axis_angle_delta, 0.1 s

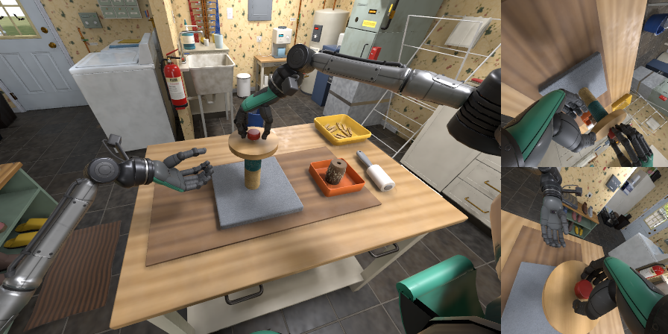R 543 -195 254, -1 -1 -100, 51 86 -1, 44, tips 15 17 124, 21 76 126, 4 77 126, -13 77 121, -28 79 109. L 515 -41 222, 19 -97 13, -18 9 98, 42, tips 15 -18 124, 21 -75 125, 4 -75 125, -13 -76 122, -27 -77 109. Base. Head -19 40. Camera 95 -28 554, 70 -25 -67, -32 -95 1

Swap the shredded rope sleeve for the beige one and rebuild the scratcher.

right position: 0.2 -0.1 -0.1; rotation: 0.02 0.01 1.00 25.2; gripper: 3.4; thumb: 0.0 0.5 0.0; index: 0.0 -0.5 0.0; middle: 0.0 -0.6 0.0; ring: 0.0 -0.8 0.0; little: 0.0 -0.8 0.0
left position: 0.0 0.0 0.0; thumb: 0.0 0.0 0.0; index: 0.0 0.0 0.0; middle: 0.0 0.0 0.0; ring: 0.0 0.0 0.0; little: 0.0 0.0 0.0
base: 0.0 0.0 0.0
head: 0.1 0.0
